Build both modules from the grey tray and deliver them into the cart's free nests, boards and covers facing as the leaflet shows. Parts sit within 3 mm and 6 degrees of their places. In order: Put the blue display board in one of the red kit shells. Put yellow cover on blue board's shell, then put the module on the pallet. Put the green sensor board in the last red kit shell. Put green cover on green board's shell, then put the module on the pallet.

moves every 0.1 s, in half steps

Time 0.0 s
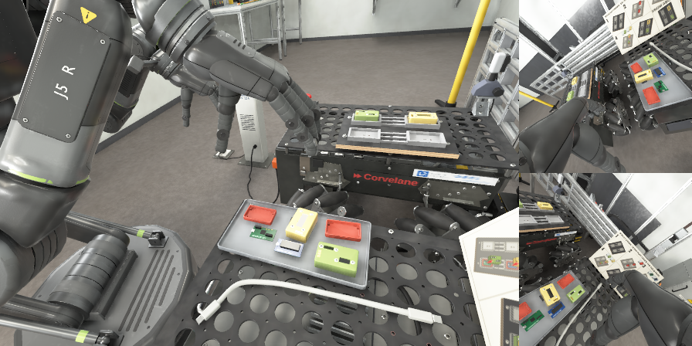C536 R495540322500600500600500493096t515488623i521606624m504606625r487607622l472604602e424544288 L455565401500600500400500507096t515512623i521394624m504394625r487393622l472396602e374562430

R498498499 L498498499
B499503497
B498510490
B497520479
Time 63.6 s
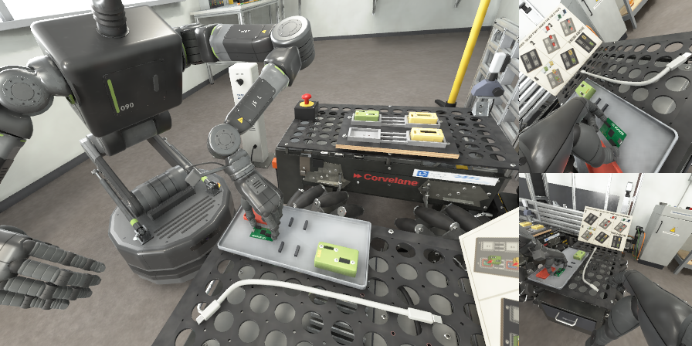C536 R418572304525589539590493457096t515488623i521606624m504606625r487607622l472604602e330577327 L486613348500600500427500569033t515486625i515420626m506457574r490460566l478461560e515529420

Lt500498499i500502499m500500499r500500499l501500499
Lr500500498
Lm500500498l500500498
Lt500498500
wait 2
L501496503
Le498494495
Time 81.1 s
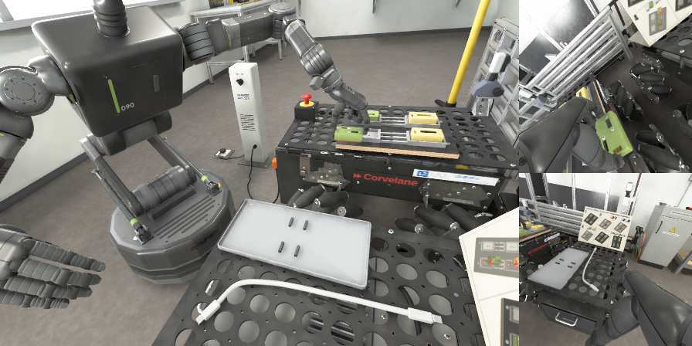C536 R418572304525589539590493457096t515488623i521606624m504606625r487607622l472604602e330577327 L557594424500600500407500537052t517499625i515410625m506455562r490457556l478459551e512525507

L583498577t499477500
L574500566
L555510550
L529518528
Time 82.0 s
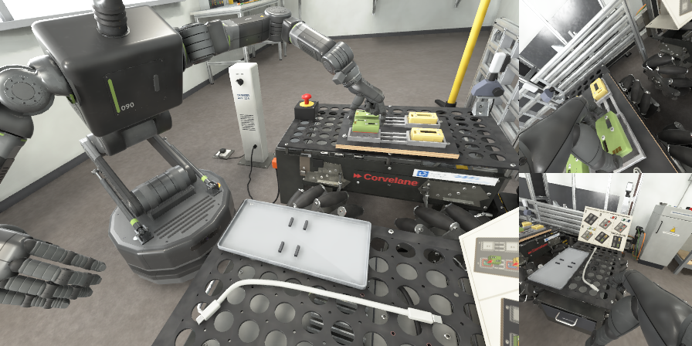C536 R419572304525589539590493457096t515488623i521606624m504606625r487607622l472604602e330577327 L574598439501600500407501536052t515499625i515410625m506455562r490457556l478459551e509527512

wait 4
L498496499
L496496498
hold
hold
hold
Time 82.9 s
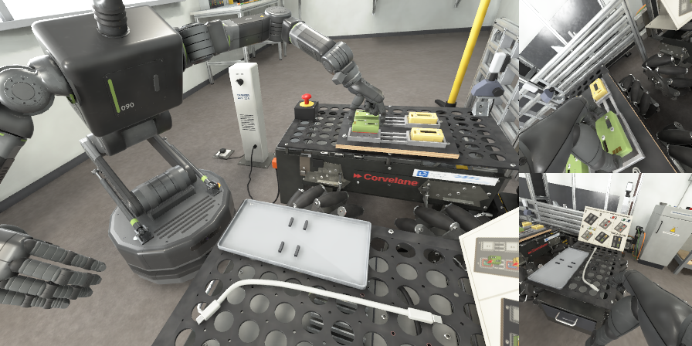C536 R419572304525589539590493457096t515488623i521606624m504606625r487607622l472604602e330577327 L573597438501600501407501536052t515499625i515410625m506455562r490457556l478459551e509527512

L497508501
L497516503498502499500
L497520503
L497516501
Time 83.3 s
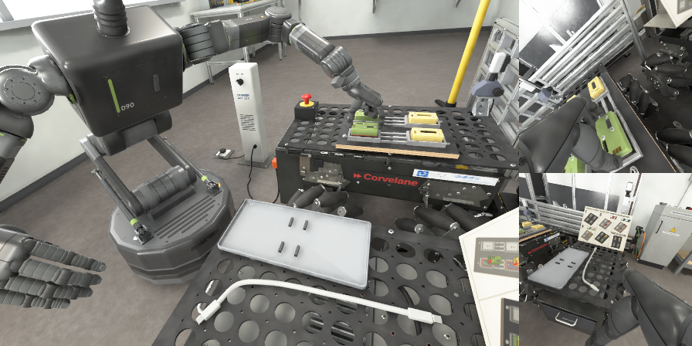C536 R419572304525589539590493457096t515488623i521606624m504606625r487607622l472604602e330577327 L573601439501600500407501537052t515499625i515410625m506455562r490457556l478459551e509528512

L498514499
L498512499
L499506502
hold
L499500502
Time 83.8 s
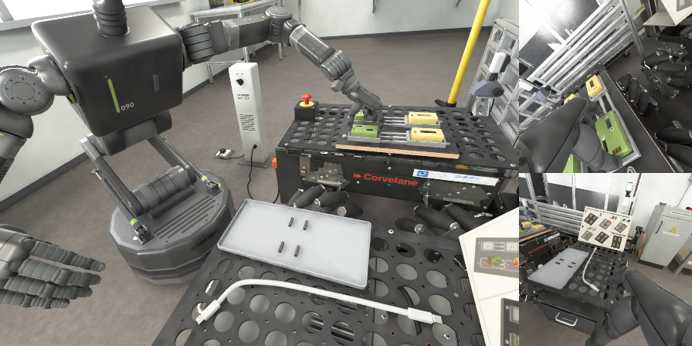C536 R418572304525589539590493457096t515488623i521606624m504606625r487607622l472604602e330577327 L573603438501600500407501537052t515499625i515410625m506455562r490457556l478459551e510528511

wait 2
L499496502
L499492502
L499496502
L499500502
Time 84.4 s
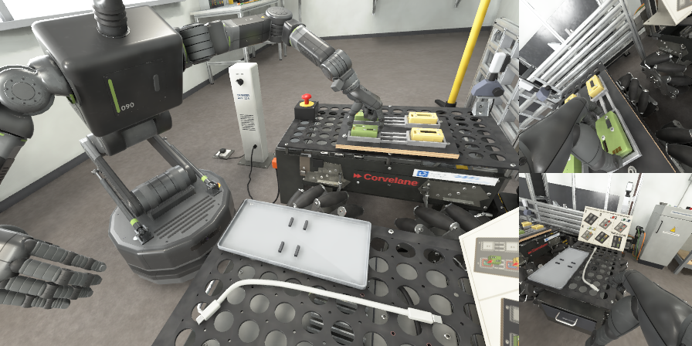C536 R419572304525589539590493457096t515488623i521606624m504606625r487607622l472604602e330577327 L573603439501600500407501537052t515499625i515410625m506455562r490457556l478459551e510528511

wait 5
Lt500488501i501511501
Lt500501500i500501500
Li500499500
Lt500501500i500499500
Lt500502500i500498500
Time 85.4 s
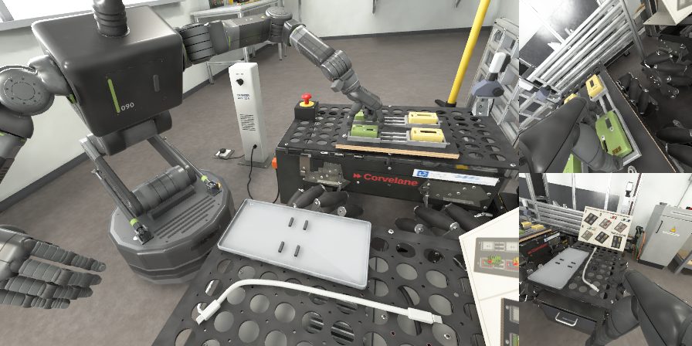C536 R419572304525589539590493457096t515488623i521606624m504606625r487607622l472604602e330577327 L573603439501600500407501537055t515502624i515408625m506455562r490457556l478459551e510528511

Lt500502500i500498500
Lt500505500i500493500m500501504r500501504l500501502
Lt500503500i500494500m500502507l500502505
Lt500501500m500501508r500502507
Lm500500507
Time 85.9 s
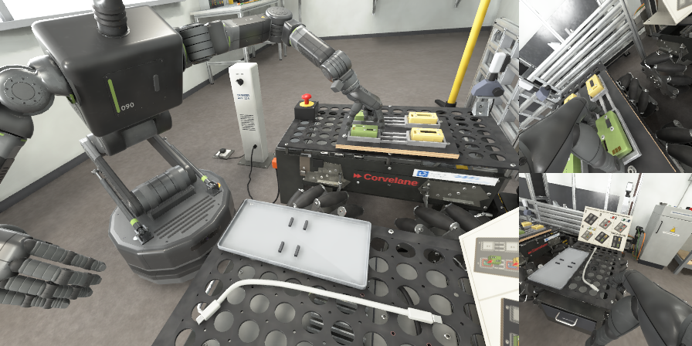C536 R419572304525589539590493457096t515488623i521606624m504606625r487607622l472604602e330577327 L573603439501600500407501537062t515506624i515401625m507457569r490459560l478460555e510528511

Lr500499503l500500502
Lm500500503r500500502
Lr500500502l501500502
hold
Lr500501501l500500502
L498494499r500501501
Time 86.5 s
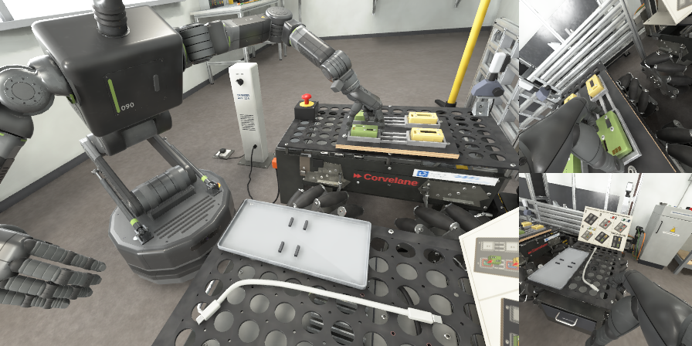C536 R419572304525589539590493457096t515488623i521606624m504606625r487607622l472604602e330577327 L573603439501600500407501537062t515505624i515401625m506456574r490459565l479461558e510528511

L498480499l500500501
L498462499
L497442501
L488428502
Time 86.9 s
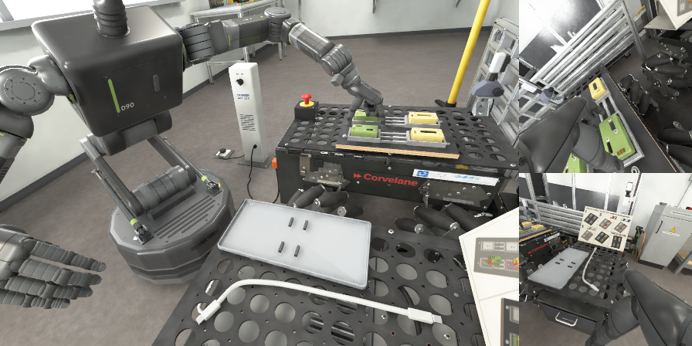C536 R419572304525589539590493457096t515488623i521606624m504606625r487607622l472604602e330577327 L573597439502600500407502537062t515505624i515401625m506456574r490460566l479461559e508528513

L462418503
L436416503
L424426505
L429442502
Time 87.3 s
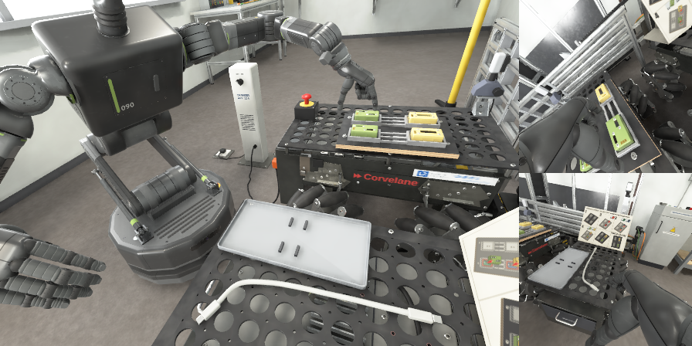C536 R418572304525589539590493457096t515488623i521606624m504606625r487607622l472604602e330577327 L563582439502600500407502537062t515505624i515401625m506456574r490460566l479461559e503529519

L454466502
hold
hold
hold
